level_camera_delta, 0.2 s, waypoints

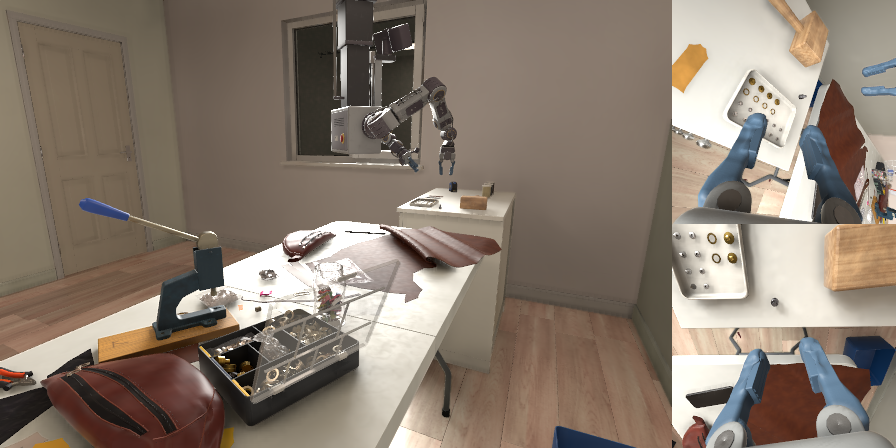R 527 180 1819, -1 100 0, 97 1 -24, 28. L 434 179 2076, 51 61 -60, -22 -59 -78, 30. Base. Camera 363, 0 23 97, 100 1 0

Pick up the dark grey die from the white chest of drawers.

R491567511501500499500 L501499493483484498500 B500500500
